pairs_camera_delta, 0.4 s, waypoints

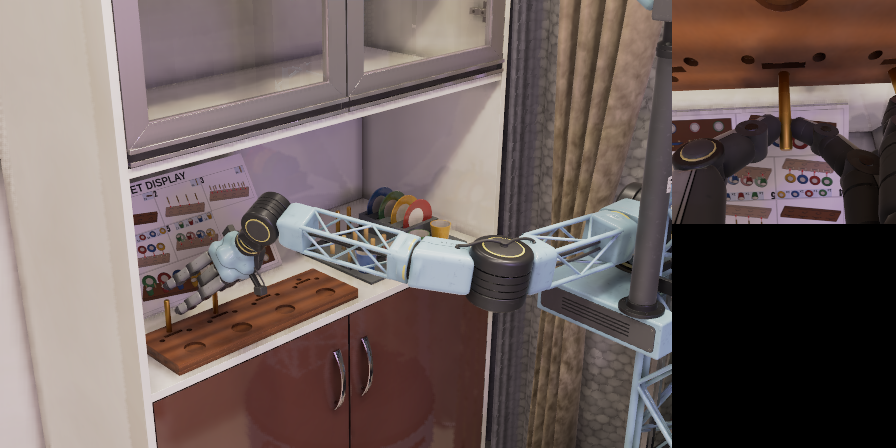R -262 135 2017, -46 53 72, -76 18 -62, 5, tips 0 -14 175, 30 102 174, 0 15 177, -30 102 174. Camera 970, -1 -93 -37

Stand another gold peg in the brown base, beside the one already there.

position x=+0 y=+8 z=+3 rotation rx=+0.3 ry=-0.1 rz=+0.3 grip=-5 thumb thumb_x=+0 thumb_y=+19 thumb_z=-9 index index_x=+0 index_y=+7 index_z=-5 middle middle_x=+0 middle_y=-31 middle_z=-17 ring ring_x=+0 ring_y=+7 ring_z=-5
